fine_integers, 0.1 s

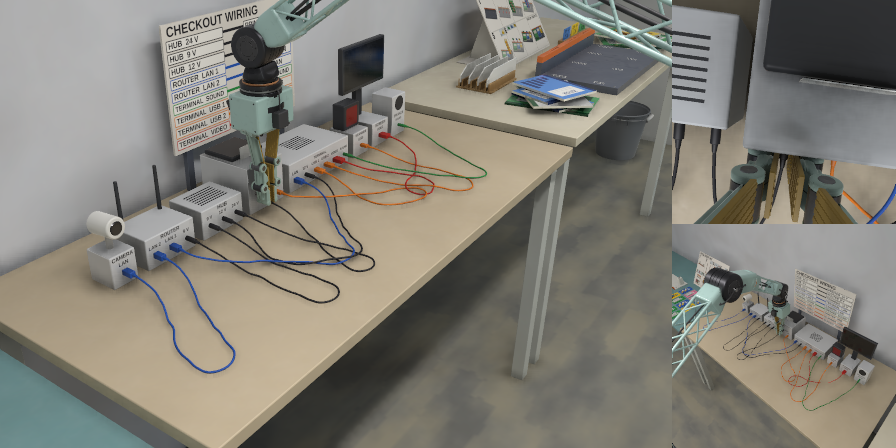R 1021 182 853, 0 0 -100, 2 -100 0, 9. Base. Camera -14 1279 1567, 54 -70 -47, -80 -60 -1
102100,18204,85252,-31394,-296,44,922,0,0,0

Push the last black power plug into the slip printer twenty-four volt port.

102865,18205,85253,-31395,-294,-16,0,-3,1,0
